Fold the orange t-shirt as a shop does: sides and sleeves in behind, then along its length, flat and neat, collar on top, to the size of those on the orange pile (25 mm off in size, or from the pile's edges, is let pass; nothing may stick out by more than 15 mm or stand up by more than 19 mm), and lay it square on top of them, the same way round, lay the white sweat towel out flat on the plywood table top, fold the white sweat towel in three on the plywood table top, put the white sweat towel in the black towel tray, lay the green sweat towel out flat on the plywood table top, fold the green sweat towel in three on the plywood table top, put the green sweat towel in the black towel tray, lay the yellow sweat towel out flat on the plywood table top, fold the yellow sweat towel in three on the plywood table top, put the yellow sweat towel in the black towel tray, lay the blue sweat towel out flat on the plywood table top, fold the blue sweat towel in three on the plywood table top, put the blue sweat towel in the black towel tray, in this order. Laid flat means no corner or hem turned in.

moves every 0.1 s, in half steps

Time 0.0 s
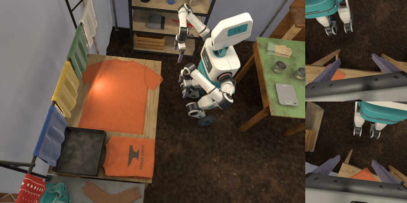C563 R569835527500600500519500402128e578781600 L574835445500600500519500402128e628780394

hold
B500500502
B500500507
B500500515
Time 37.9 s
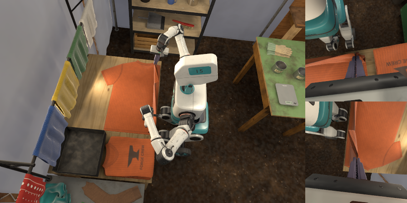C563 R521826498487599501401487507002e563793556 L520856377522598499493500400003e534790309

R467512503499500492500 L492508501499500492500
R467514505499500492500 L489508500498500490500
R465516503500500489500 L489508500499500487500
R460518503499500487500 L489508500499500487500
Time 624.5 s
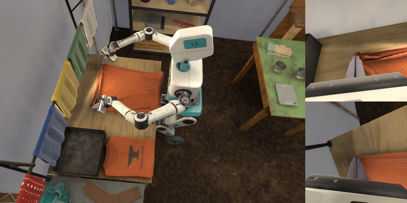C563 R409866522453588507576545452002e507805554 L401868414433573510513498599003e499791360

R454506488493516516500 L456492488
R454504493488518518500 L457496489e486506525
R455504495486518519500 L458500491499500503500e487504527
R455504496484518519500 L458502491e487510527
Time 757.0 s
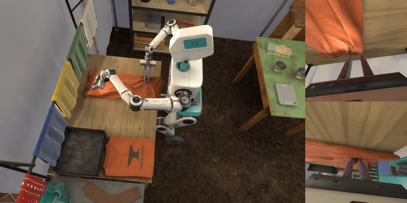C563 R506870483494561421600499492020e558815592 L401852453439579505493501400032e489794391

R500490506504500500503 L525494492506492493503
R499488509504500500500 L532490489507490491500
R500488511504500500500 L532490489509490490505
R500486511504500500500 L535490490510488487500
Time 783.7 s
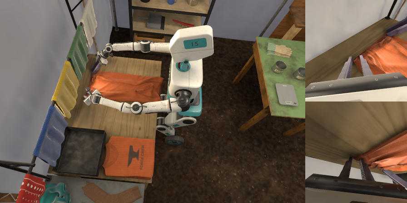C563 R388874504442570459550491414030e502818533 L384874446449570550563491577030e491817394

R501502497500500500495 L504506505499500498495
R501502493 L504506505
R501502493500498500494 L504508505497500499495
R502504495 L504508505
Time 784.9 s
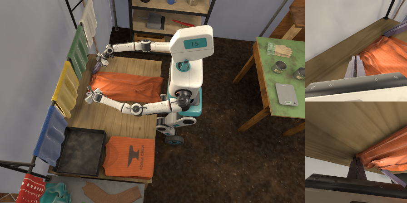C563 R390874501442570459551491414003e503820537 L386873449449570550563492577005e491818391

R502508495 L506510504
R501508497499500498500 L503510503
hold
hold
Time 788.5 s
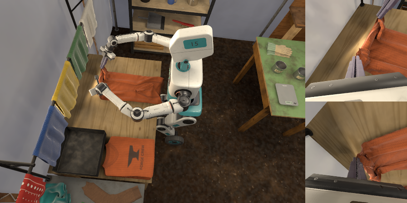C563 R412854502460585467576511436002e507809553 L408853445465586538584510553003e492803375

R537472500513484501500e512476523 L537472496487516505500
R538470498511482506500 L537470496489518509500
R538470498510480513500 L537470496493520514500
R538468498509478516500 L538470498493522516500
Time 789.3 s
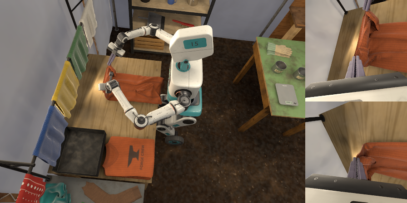C563 R428840501453582468586535463002e517805568 L424840444458582538591535524003e499798360

R536466498511478517500 L535466497493522520500
R536464498510478520500 L535466497493522520500
R536466498510478520500 L535466497492522518500
R536466498509478518500 L535466497492522518500
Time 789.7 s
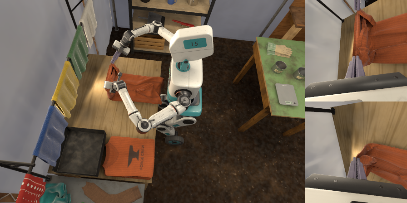C563 R436833501446577466584550480002e523804574 L432833443452578541587550507003e503796353

R535464497509478518500 L535466497492522518500
R537464496509484516500 L535464497494516517500
R538464498506490515500 L538464498498510516500
R539464499503494514500 L538464498500506515500
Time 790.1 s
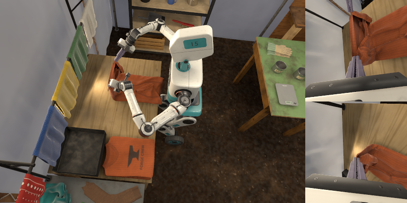C563 R444825500441572464579561494002e528802579 L440825443447572545579561495003e508794347

R538464498501498513500 L535464497499502513500
R535466497501500513500e524484516 L535466497501500513500
R533464497501500513500 L535466497501500513500
R534466499503500512500 L535466497501500513500
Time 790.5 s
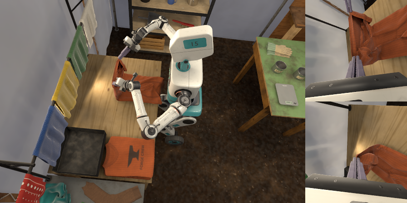C563 R452817500434566464572569495002e534800583 L448817442440566545572569494003e512793343

R534468499503500512500 L533466497500500511500
R532468498500500511500 L529468497500500511500
R529470497499500509500 L529470497500500511500
R527472498501500508500 L527472498502500510500
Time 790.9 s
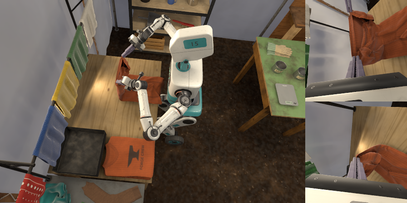C563 R459810499429561464567574495002e538798586 L455810441435561546566575495003e515791340

R525472498502500510500 L525474498501500508500e513486490
R523476499501500508500 L525476498499500509500
R522480500500500506500 L523478497499500507500
R513488499 L512486497500500504500
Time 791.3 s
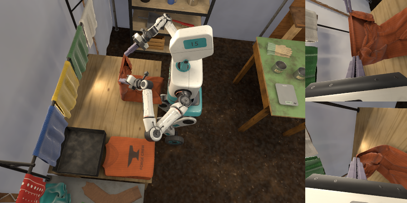C563 R465805499426557464562578495002e540797587 L460805441432557546562579495003e517788339

R504496499501500502500
hold
R500500500
hold
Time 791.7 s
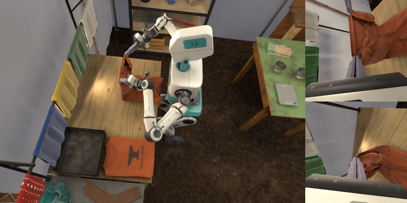C563 R465804499425556464561579496002e540796587 L460804441431556546561579495003e518788339

hold
hold
hold
hold
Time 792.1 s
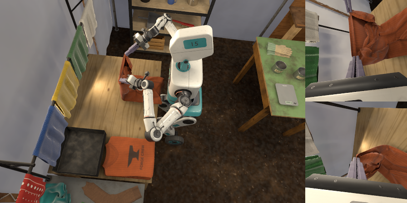C563 R465804499425556464561579496002e540796587 L460804441431556546561579495003e518788339

hold
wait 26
R490508502501500497500 L491508499501500497500
R482518503500500494500 L481518501500498494500
R475524502499500492500 L475524502499498492500
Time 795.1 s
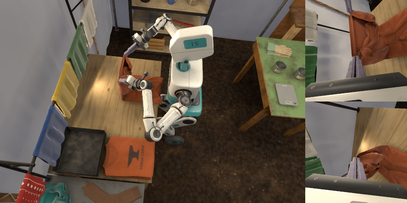C563 R463806499427558464563577496002e540797587 L459806441433558546563577495003e517789339

R473526502499500492500 L475526502499500492500
R473526502501500491500 L474528500499500492500
R473528502501502491500 L472528500498500490500
R471530503501502491500 L468528502500500489500
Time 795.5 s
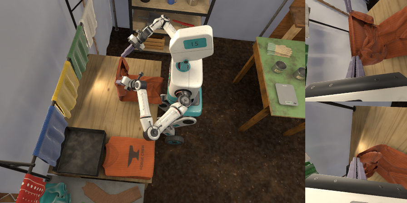C563 R457812499431563464569573495002e536799585 L453812441437563545568573494003e514791341

R467530505498500490500 L468530502500500489500
R467532503499500487500 L468534502500500489500
R467534503499500487500 L466534501497498488500
R467534503499500487500 L464534502499498487500
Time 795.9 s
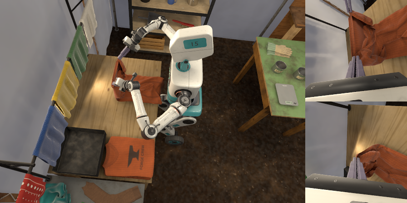C563 R450819500437569464575566495002e532801582 L445819442443568545575566494003e511793344

R464534506499502487500 L464534502499500487500
R463534504499504487500e475500482 L464534502499498487500
R462536502497506486500 L464534502500494485500e482502520
R463534504494512485500 L464534502504486483500
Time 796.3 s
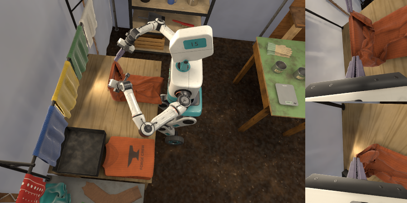C563 R442827500443574464581558492002e527802578 L438827443450574544582558496003e507795349

R465534503493518481500 L464532502506480483500
R465534503491522482500 L464536502505478481500
R465534503491524482500 L464534502507478480500
R465534503491524482500 L465532503507478480500
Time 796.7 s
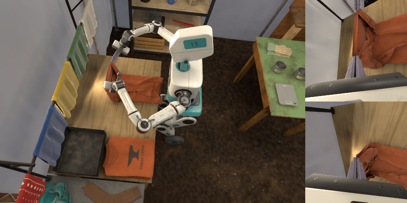C563 R434835501449579467586545476002e521804573 L430835443455579541589545511003e502796355

R465534503491524482500 L467532503507476480500
R463534504491522482500 L467532503507476480500
R463534504491522482500 L464532502508476482500
R464532502491524482500 L462532502506478483500
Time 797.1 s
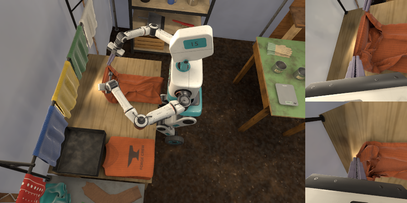C563 R426842502455584469586531459002e515805566 L422842444460584538591530529003e497798362

R462532502491524482500 L462534502505478481500
R460534503491522482500 L463534504507478480500
R460534503489520483500 L462534502508478484500
R460532503488520492500 L460532503511480489500
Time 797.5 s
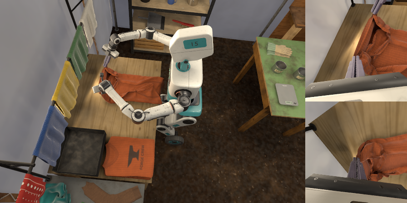C563 R417849502462587469581515443002e509806556 L414849445467587537588515545003e493801372

R459532506487518499500 L458532502514482497500
R459532506486516502500 L458532504515484500500
R458530502486516502500 L458532504515484500500
R458530502486516503500 L458532504513484499500
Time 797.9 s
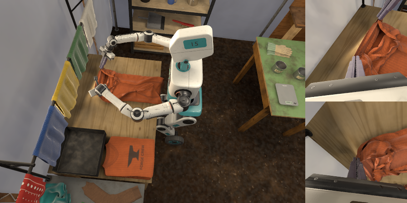C563 R409856503459584465573508432002e507810551 L405856445464584542582507557003e492806377

R460530503486516503500 L460532501513484499500
R463528504487514501500 L462530502513486501500
R464528502488514503500 L465528503513486501500
R466526501490514506500 L467528503510486504500
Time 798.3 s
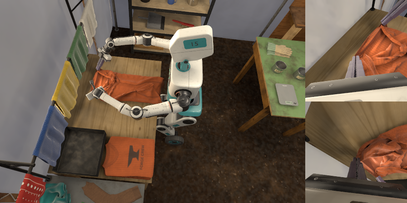C563 R400863503454580461565501424002e505814546 L396863446460580546576501565003e491810382

R469528504490514508500 L469528504509486507500
R473526502493512509500 L473526502510488509500
R475526502493512509500 L475524503508488510500
R477522501493512509500 L477524503507488508500
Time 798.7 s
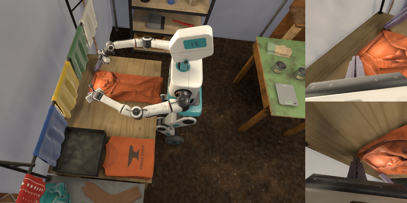C563 R394869503445574461558500419002e505819544 L390869446451574547569500572003e492815384

R481520501495510509500 L480522504507490506500
R487514501498506505500 L487512501504494505500
L496504500
hold
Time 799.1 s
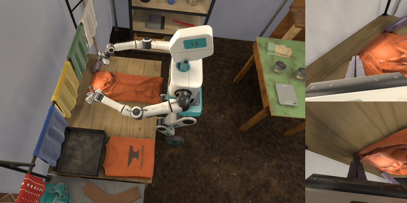C563 R391872504440571462554500416002e505821543 L388872447447571547566500575003e492818385

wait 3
R500500500500500500520
hold
hold
R500500500
hold
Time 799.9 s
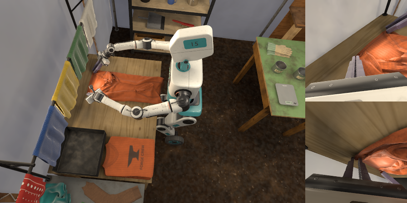C563 R391872504440571462554501416023e505821543 L388872447447571547566500575003e492818385

hold
hold
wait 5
R506492504e504492516
R512482508498500501500
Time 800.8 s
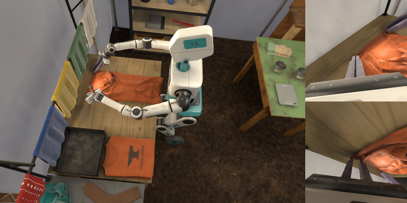C563 R392870504440571462554501416022e506821544 L388872447447571547566500575003e492817385

R516478513
R517478510499500498503
R519478505501506497500
R520476501500512496504
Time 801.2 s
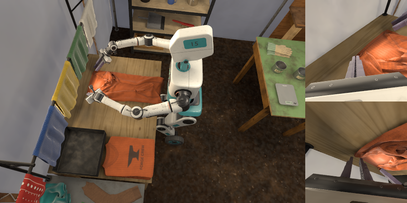C563 R396866506440571464551500414026e508819551 L388872447447571547566500575003e492817385

R522476495501518493500
R522476491503522490500
R525478488504524490500
R524478486504526490503
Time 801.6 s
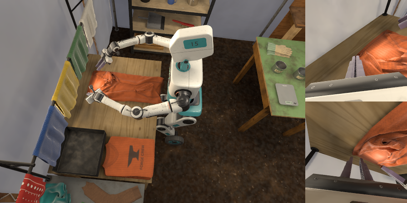C563 R401860504440576476536499407029e509815554 L388872447447571547566500575003e492817385

R524482486504526490500
R524486484504526488500
R524492484502528488500
R522496485502526488500
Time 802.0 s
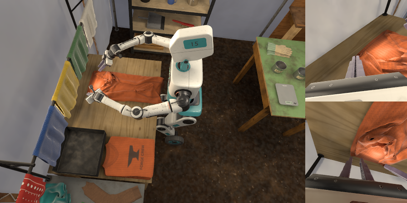C563 R407858501442581490516499401029e507812551 L388872447447571547566500575003e492817385

R519502484501524487500e484482470
R517502484501524487500
R517502484500522489500
R517502484500520489500
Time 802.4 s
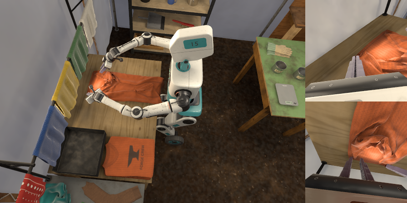C563 R411858497449586500499499400029e504809545 L388872447447571547566500575003e492817385

R516502485500520489500
R513504484500518489500
R510506487501516491500
R508504488500514494500
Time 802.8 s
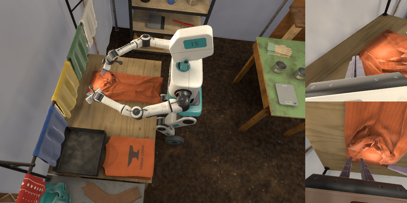C563 R413859495455589505487499401029e501807538 L388872447447571547566500575003e492817385

R506502493
hold
hold
hold
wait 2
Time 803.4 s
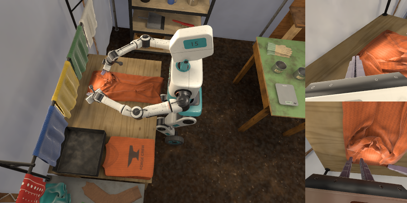C563 R414859494456590507484499401029e501807537 L388872447447571547566500575003e492817385

R497506497500506500503
R495514493501514502505
R494520491503518501500
R493522494503520501508
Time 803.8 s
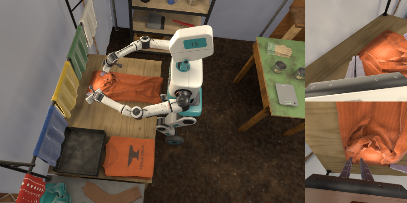C563 R413861493456589511475500403029e500808533 L388872447447571547566500575003e492817385

R491524495501522502500
R492528497501524504500
R490528497501518504500
R491528499501510502500
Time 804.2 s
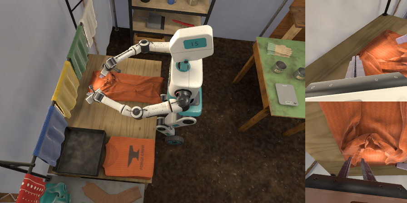C563 R411867492457588519460500408037e499810525 L388872447447571547566500575003e492817385

R492526501
R492524501
R492522501
R494518500
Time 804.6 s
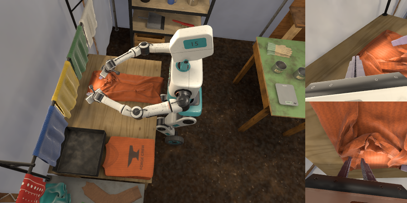C563 R409873492458588519459500409037e499812522 L388872447447571547566500575003e492817385

R496510501
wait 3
R500502500
hold
R500502500
R500502500
hold
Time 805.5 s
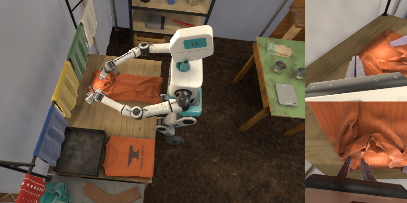C563 R409874492457588519459500409037e499813522 L388872447447571547566500575003e492817385

R500502500500500500495
R501502502
R501502504500500500490
R503502507
R503500507500500500494
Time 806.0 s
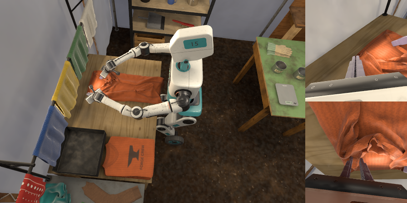C563 R409874493457588520459500409021e500813523 L388872447447571547566500575003e492817385

R502500506
R502502506500500500494
R502502506
R502500506500500500495
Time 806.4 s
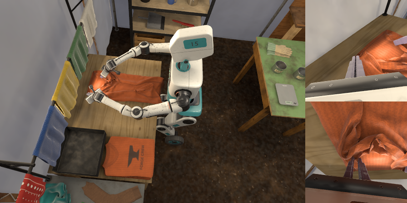C563 R410874494457588519459500409010e500814525 L388872447447571547566500575003e492817385

R502500506
R503500507500502500497
R503500507
R502500506500500500495e499494509
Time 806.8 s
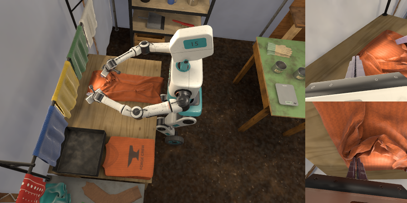C563 R410874496457588520458500409005e500814527 L388872447447571547566500575003e492817385

R502500506
R502500506
hold
hold
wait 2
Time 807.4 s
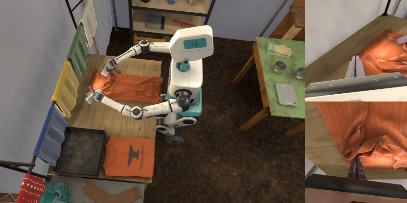C563 R411874497457588520459500409002e500813528 L388872447447571547566500575003e492818385

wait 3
R498494501
R497488503
R496482506
R494480507
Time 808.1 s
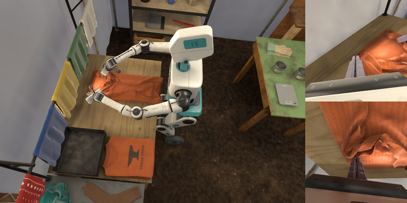C563 R410872497457588520459500409002e500812528 L388872447447571547566500575003e492818385

R494478507
R495478504
R495482504
R495486504
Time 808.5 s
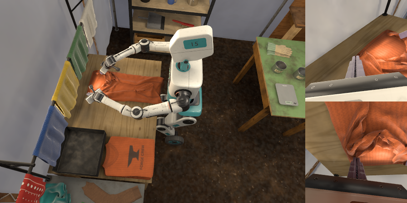C563 R409868498457588520459500409002e500810528 L388872447447571547566500575003e492818385

R497490503
hold
R500500500
hold
R500500500499498498500
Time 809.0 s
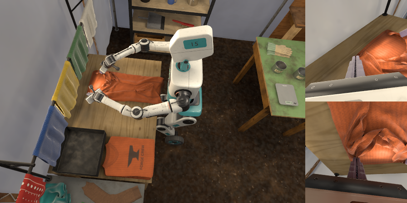C563 R409866499457588520459500409002e499809528 L388872447447571547566500575003e492818385

R492492501500496500500
R484484504501494502500
R481480507501492504500
R480478508501490504500
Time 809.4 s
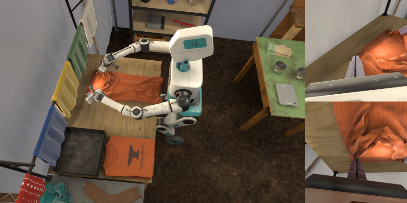C563 R406864499456588518462500407002e499808528 L388872447447571547566500575003e492818385

R479478513501488504500
R480478515500488506500
R483478518500488506500
R488480518501486504500
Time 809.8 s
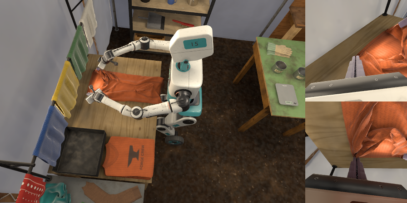C563 R402859503451586515471500404002e500806531 L388872447447571547566500575003e492818385

R495482519501486504500
R499484524501486504500
R503488529501484504500
R506490532500482504500e516500556
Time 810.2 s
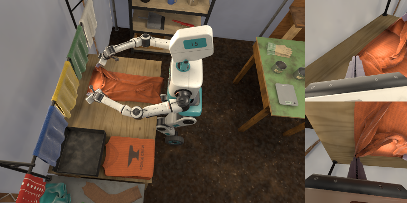C563 R402855508447584510482500402002e501806539 L388872447447571547566500575003e492818385

R507492534499484503500e517496552
R509494533501484502500
R508498529501484502500
R509502529500484500500
